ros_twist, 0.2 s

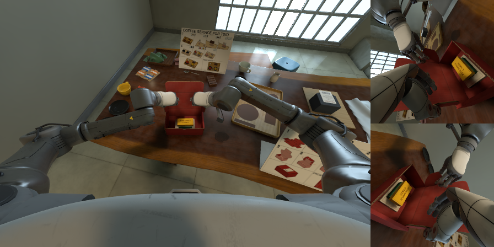R 616 -84 193, 58 -14 -80, 24 97 1, 33, tips 13 19 134, 26 67 136, 7 70 135, -11 44 71. L 619 89 192, 59 13 -80, -22 98 0, 35, tips 13 -17 134, 25 -70 135, 7 -67 135, -11 -43 72. Base. Head 0 57. Camera 126 0 755, 54 0 -84, 0 -100 0

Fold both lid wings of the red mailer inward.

right_twist: {linear: {x: 0.001, y: -0.014, z: 0.002}, angular: {x: -0.05, y: -0.12, z: 0.28}}
right_gripper: {position: 0.027}
right_thumb: {thumb_x: 0.000, thumb_y: 0.000, thumb_z: 0.000}
right_index: {index_x: 0.000, index_y: -0.021, index_z: 0.000}
right_middle: {middle_x: 0.000, middle_y: -0.013, middle_z: 0.000}
right_ring: {ring_x: 0.000, ring_y: 0.000, ring_z: 0.000}
left_twist: {linear: {x: 0.001, y: 0.011, z: 0.000}, angular: {x: -0.01, y: -0.06, z: -0.27}}
left_gripper: {position: 0.030}
left_thumb: {thumb_x: 0.000, thumb_y: 0.000, thumb_z: 0.000}
left_index: {index_x: 0.000, index_y: 0.013, index_z: 0.000}
left_middle: {middle_x: 0.000, middle_y: 0.022, middle_z: 0.000}
left_ring: {ring_x: 0.000, ring_y: 0.000, ring_z: 0.000}
cmd_vel: {linear: {x: 0.000, y: 0.000}, angular: {z: 0.00}}
head: {pan: 0.00, tilt: 0.00}
